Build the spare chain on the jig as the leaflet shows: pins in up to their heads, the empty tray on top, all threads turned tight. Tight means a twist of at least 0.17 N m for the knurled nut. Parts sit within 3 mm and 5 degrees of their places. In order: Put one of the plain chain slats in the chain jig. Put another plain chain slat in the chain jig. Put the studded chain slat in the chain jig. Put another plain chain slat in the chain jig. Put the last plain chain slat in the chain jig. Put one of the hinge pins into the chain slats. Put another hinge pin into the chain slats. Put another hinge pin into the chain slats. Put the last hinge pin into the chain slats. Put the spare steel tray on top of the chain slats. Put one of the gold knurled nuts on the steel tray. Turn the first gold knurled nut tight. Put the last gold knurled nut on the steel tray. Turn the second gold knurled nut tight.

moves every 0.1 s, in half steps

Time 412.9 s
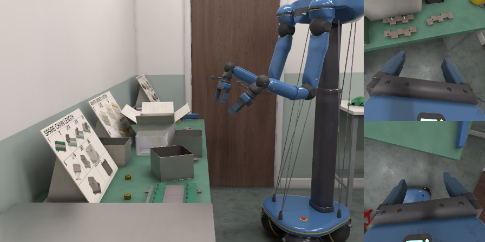C511 R558591876471595492464497593094e648562897 L566589771435573523540506591094e675564789

R500500500500500500460
R500492500499500501460 L503492500
R500480500500500503460 L506482497500498500500
R500456500499500507500 L518466492500490503500
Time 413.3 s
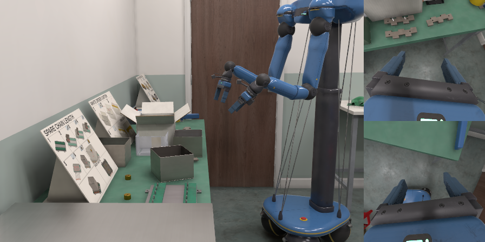C511 R558587876469595492464496593087e648562897 L567586770435572522538506592094e675564789

R499432499498500511500 L535448486503480506500
R497418500498500511468 L555432480505468510500
R499414501498500511500 L573422472506460514500
R500430500498500511500 L578424469508458518500
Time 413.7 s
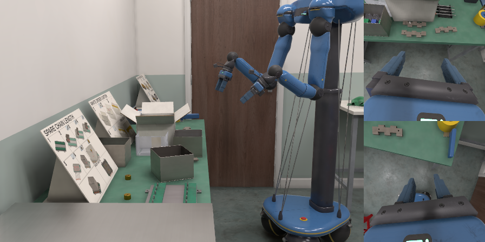C511 R557570876460591490465495593048e645561896 L580571765425566507513505599094e687565794

R500456500499500507500 L571432471508462518500
R497476500 L554450477508472515500
R497490500499500501500 L533468485506482511500
R499500499 L515484492503490506500
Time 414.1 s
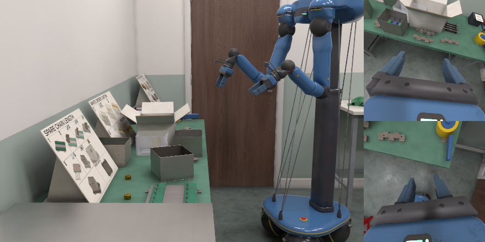C511 R557565876458590489465495593048e644561896 L591561761418558495494500600094e698565801

L506494497
hold
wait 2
B502503499
B504509498
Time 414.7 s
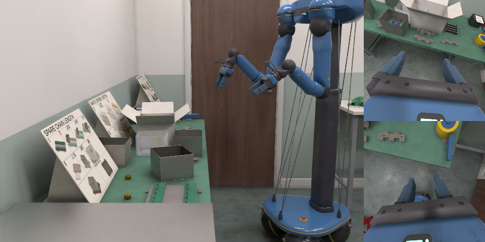C511 R557565876458590489465495594048e644561896 L591560761418557494493500600094e698565801

B507514498
B510519497
B513525495
B515531494
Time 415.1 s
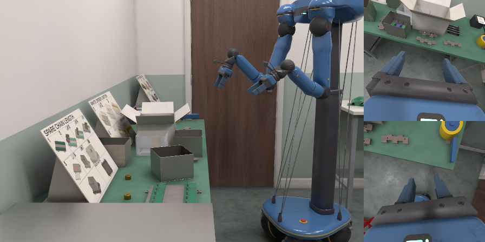C511 R555565870458590489466495594048e641561887 L588560754418557495494500600094e695565792

B517535494
B520539493
B522543491
B524547490
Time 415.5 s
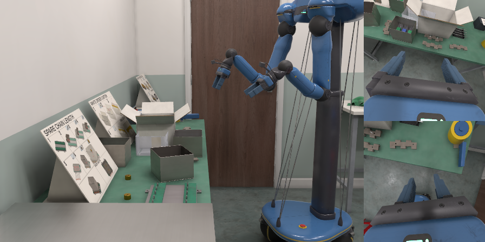C511 R549565853458590490468495595048e637561870 L580560737418557497497500600094e688565774

B526551490
B527554490
B529556490
B530558489
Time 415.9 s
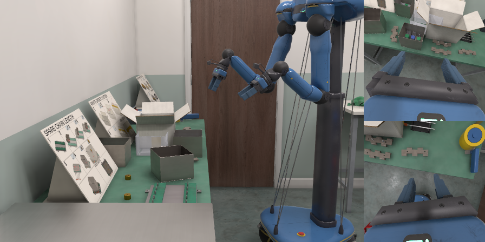C511 R541565832457590492471495596048e629561846 L568561715418557500500500600094e678565748

B531561488
B531562488
B532563488
B533563488
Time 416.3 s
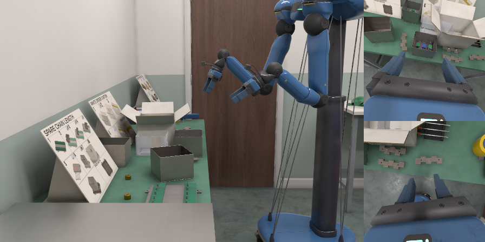C511 R532565808457590494475495597048e620561819 L554561690418557503503500600094e665565720

B533563488
B532562488
B531562488
B530560489
